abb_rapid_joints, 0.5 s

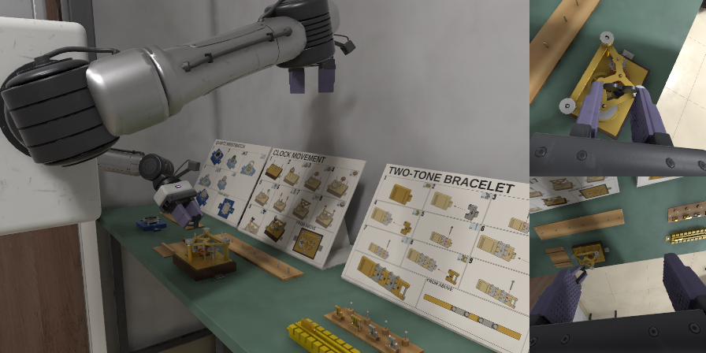R joints 108 1 -84 52 -79 106 -126, 606 22 452, 0 0 -100, 0 -100 0, 94. L joints 25 72 -49 129 82 -40 -27, 380 230 127, 25 -68 -69, -93 -35 0, 33. Torso joints 356. Base. Camera -39 -776 424, 53 83 -17, 84 -54 -2
T_ROB_R: MoveAbsJ [107.8,1.2,-84.2,52.3,-79.3,105.5,-126.5], vmax, fine, tool0;
T_ROB_R: g_MoveTo 94.0;
T_ROB_L: MoveAbsJ [24.8,72.1,-48.9,129.4,82.3,-40.3,-27.1], vmax, fine, tool0;
T_ROB_L: g_MoveTo 33.4;
Set_torso [356.3];
Set_base [0.0,0.0,0.0];

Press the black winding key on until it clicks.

T_ROB_R: MoveAbsJ [107.8,1.1,-84.2,52.2,-79.3,105.5,-126.5], vmax, fine, tool0;
T_ROB_L: MoveAbsJ [16.9,75.7,-48.8,128.0,77.9,-24.0,-23.2], vmax, fine, tool0;
T_ROB_L: g_MoveTo 0.5;
